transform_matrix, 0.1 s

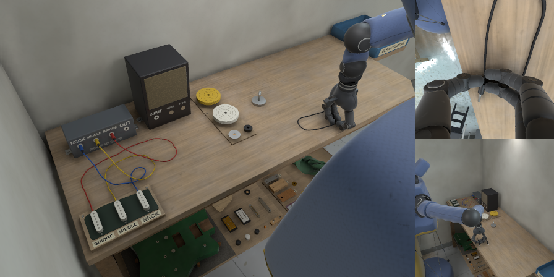R 532 -372 4, 0 -10 -99, 100 -4 0, 1, tips 0 -14 158, 15 9 159, -15 11 160. Base. Camera -107 420 821, 65 -26 -71, -37 -93 0
matrix: 0.037 0.999 -0.002 0.532 0.994 -0.037 -0.102 -0.372 -0.102 0.001 -0.995 0.004; gripper: 0.001; thumb: 0.000 -0.014 0.158; index: 0.015 0.009 0.159; middle: -0.015 0.011 0.160
base: 0.000 0.000 0.000

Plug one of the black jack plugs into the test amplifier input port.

matrix: 0.037 0.999 -0.002 0.532 0.994 -0.037 -0.101 -0.371 -0.101 0.002 -0.995 0.011; gripper: 0.000; thumb: 0.000 -0.010 0.156; index: 0.015 0.008 0.158; middle: -0.015 0.006 0.158
